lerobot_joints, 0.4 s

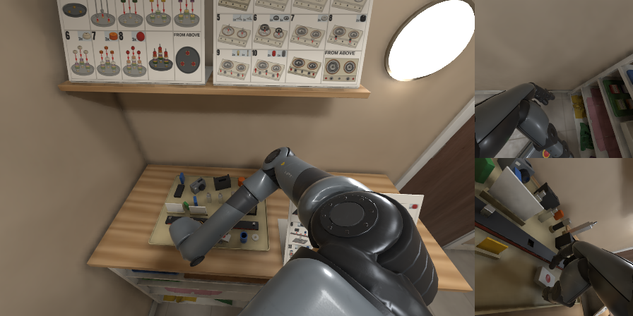R joints 52 44 -97 104 50 -106 147, 401 -223 911, -33 -20 -92, 35 -93 8, 22, tips 17 20 124, 26 73 125, 6 44 75, -13 40 67. L joints -28 6 9 75 60 -35 20, 245 303 690, 26 -76 -60, -49 -64 59, 96, tips 17 13 122, 29 -106 123, 6 -107 125, -18 -107 121. Torso joints 856. Base. Head -40 42. Camera 114 -54 1618, 57 -48 -67, -64 -77 0
{"right_j1.pos": 52.0, "right_j2.pos": 43.6, "right_j3.pos": -97.1, "right_j4.pos": 104.2, "right_j5.pos": 50.5, "right_j6.pos": -106.2, "right_j7.pos": 147.1, "right_grip.pos": 23, "right_thumb_x.pos": 16.9, "right_thumb_y.pos": 20.1, "right_thumb_z.pos": 123.8, "right_index_x.pos": 25.9, "right_index_y.pos": 73.2, "right_index_z.pos": 125.3, "right_middle_x.pos": 5.6, "right_middle_y.pos": 43.7, "right_middle_z.pos": 75.2, "right_ring_x.pos": -13.1, "right_ring_y.pos": 40.4, "right_ring_z.pos": 67.1, "left_j1.pos": -28.1, "left_j2.pos": 6.1, "left_j3.pos": 9.5, "left_j4.pos": 74.8, "left_j5.pos": 60.4, "left_j6.pos": -34.8, "left_j7.pos": 20.0, "left_grip.pos": 100, "left_thumb_x.pos": 16.9, "left_thumb_y.pos": 12.7, "left_thumb_z.pos": 121.9, "left_index_x.pos": 29.1, "left_index_y.pos": -106.0, "left_index_z.pos": 123.5, "left_middle_x.pos": 5.6, "left_middle_y.pos": -106.9, "left_middle_z.pos": 124.6, "left_ring_x.pos": -18.0, "left_ring_y.pos": -107.0, "left_ring_z.pos": 121.0, "t1.pos": 855.8, "forward.pos": 0.0, "left.pos": 0.0, "turn_left.pos": 0.0, "pan.pos": -39.9, "tilt.pos": 41.9}

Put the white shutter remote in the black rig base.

{"right_j1.pos": 51.3, "right_j2.pos": 42.9, "right_j3.pos": -97.5, "right_j4.pos": 102.8, "right_j5.pos": 49.6, "right_j6.pos": -104.9, "right_j7.pos": 147.1, "right_grip.pos": 22, "right_thumb_x.pos": 17.1, "right_thumb_y.pos": 22.0, "right_thumb_z.pos": 123.8, "right_index_x.pos": 25.8, "right_index_y.pos": 71.3, "right_index_z.pos": 125.4, "right_middle_x.pos": 5.6, "right_middle_y.pos": 43.7, "right_middle_z.pos": 75.4, "right_ring_x.pos": -13.1, "right_ring_y.pos": 40.4, "right_ring_z.pos": 67.2, "left_j1.pos": -28.0, "left_j2.pos": 6.1, "left_j3.pos": 9.5, "left_j4.pos": 74.8, "left_j5.pos": 60.3, "left_j6.pos": -34.8, "left_j7.pos": 20.0, "left_grip.pos": 100, "left_thumb_x.pos": 16.9, "left_thumb_y.pos": 12.7, "left_thumb_z.pos": 121.9, "left_index_x.pos": 29.1, "left_index_y.pos": -106.0, "left_index_z.pos": 123.5, "left_middle_x.pos": 5.6, "left_middle_y.pos": -106.9, "left_middle_z.pos": 124.6, "left_ring_x.pos": -18.0, "left_ring_y.pos": -107.0, "left_ring_z.pos": 121.0, "t1.pos": 855.7, "forward.pos": 0.0, "left.pos": 0.0, "turn_left.pos": 0.0, "pan.pos": -39.9, "tilt.pos": 41.9}
